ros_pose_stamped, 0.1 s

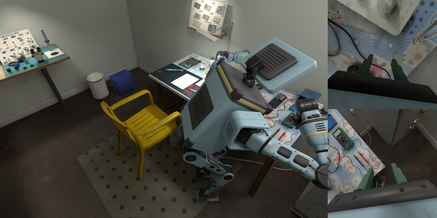R 402 -198 235, 35 7 -94, 19 -98 0, 50. L 455 618 42, -3 -1 -100, 57 82 -3, 52. Base. Camera -306 -849 1035, -3 75 -66, 100 -2 -6
right_pose: {position: {x: 0.4023, y: -0.1976, z: 0.2351}, orientation: {x: -0.979, y: -0.096, z: -0.179, w: 0.019}}
right_gripper: {position: 0.0504}
left_pose: {position: {x: 0.4549, y: 0.6182, z: 0.0417}, orientation: {x: -0.297, y: -0.955, z: 0.010, w: 0.010}}
left_gripper: {position: 0.0515}
base: {forward: 0.0000, left: 0.0000, turn_left: 0.000}

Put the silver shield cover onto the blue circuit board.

right_pose: {position: {x: 0.4021, y: -0.1975, z: 0.2351}, orientation: {x: -0.979, y: -0.096, z: -0.179, w: 0.019}}
left_pose: {position: {x: 0.4547, y: 0.6181, z: 0.0380}, orientation: {x: -0.297, y: -0.955, z: 0.009, w: 0.010}}
base: {forward: -0.0002, left: -0.0001, turn_left: 0.000}
